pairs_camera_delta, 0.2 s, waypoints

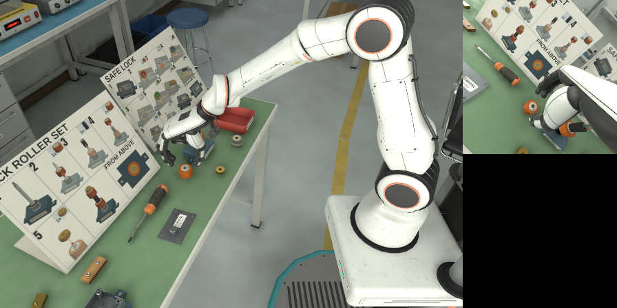R -150 20 1101, 0 72 69, -99 -10 10, 58, tips 22 26 176, 33 106 178, 9 106 178, -14 57 94, -30 56 84. Camera 1654, 0 -73 -69

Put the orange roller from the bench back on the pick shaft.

position x=+1 y=+8 z=+5 rotation rx=-0.1 ry=+0.0 rz=+0.1 grip=-1 thumb thumb_x=+0 thumb_y=+0 thumb_z=+0 middle middle_x=-1 middle_y=+0 middle_z=+0 ring ring_x=+0 ring_y=+0 ring_z=+0 little little_x=+0 little_y=+0 little_z=+0
